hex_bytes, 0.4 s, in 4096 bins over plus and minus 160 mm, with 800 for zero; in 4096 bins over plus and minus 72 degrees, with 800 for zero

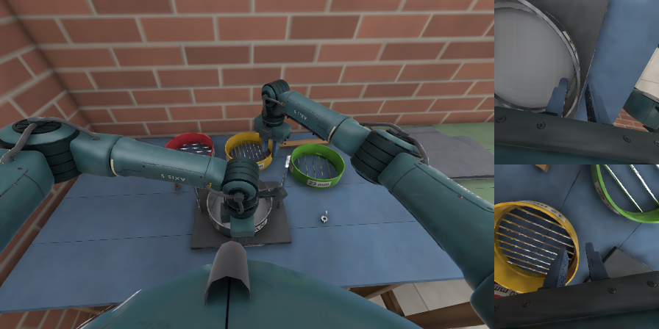R 78 450 501, 1 100 0, 75 0 -66, 28. L -13 469 220, -1 100 1, 6 1 -100, 28. Base. Head -4 46. Camera 532, 0 72 70, 100 0 0

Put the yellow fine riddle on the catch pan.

7E47FD9F58027EC800BF16398084B5800800800BF5800800800800800
